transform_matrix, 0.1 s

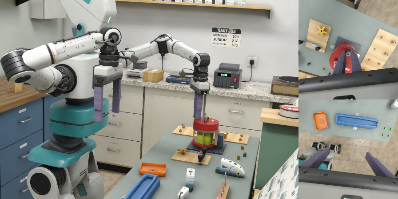R 320 -340 271, 0 0 -100, 0 -100 0, 128. L 505 246 143, 0 0 -100, -52 86 0, 16. Base. Camera 877 -1585 654, -31 92 -23, 94 33 5
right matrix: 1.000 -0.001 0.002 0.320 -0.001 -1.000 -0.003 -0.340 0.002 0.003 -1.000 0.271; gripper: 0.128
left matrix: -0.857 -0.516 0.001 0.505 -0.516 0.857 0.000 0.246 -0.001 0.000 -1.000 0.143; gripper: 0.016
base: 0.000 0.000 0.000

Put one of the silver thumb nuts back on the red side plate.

right matrix: 1.000 -0.001 0.001 0.320 -0.001 -1.000 -0.003 -0.340 0.001 0.003 -1.000 0.271
left matrix: -0.999 -0.032 0.001 0.506 -0.032 0.999 0.000 0.246 -0.001 0.000 -1.000 0.142; gripper: 0.008
